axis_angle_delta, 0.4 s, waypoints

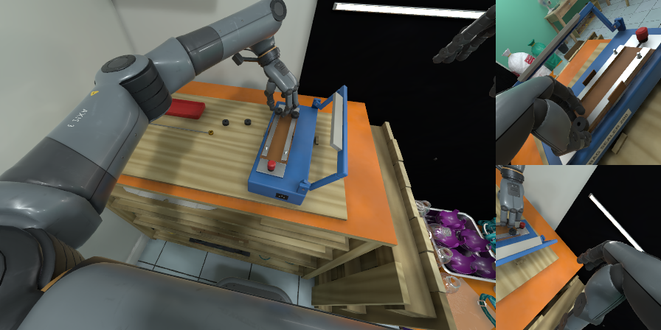R 522 -304 320, 0 0 -100, 97 26 0, 96, tips 17 -13 122, 29 106 123, 6 107 125, -18 107 121. L 635 16 112, 0 -1 -100, 42 91 -1, 27, tips 17 -25 123, 26 -69 124, 6 -68 124, -13 -40 67. Base. Camera 123 14 482, 59 12 -80, 19 -98 0

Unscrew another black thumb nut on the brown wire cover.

right position: 0.0 0.1 0.0; thumb: 0.0 0.0 0.0; index: 0.0 0.0 0.0; middle: 0.0 0.0 0.0; ring: 0.0 0.0 0.0
left position: 0.0 -0.1 0.0; rotation: 0.91 -0.22 0.35 0.1; gripper: 2.0; thumb: 0.0 -0.4 0.0; index: 0.0 0.3 0.0; middle: 0.0 0.5 0.0; ring: 0.0 0.0 0.0
base: 0.0 0.0 0.0
